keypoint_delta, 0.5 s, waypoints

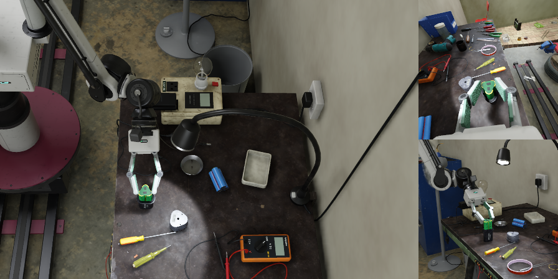R -84 1250 552, 4 54 -84, -100 1 -5, 32. Base. Camera 1345, 6 87 49, 100 -7 0

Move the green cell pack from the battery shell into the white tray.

R500493501489500499511500500
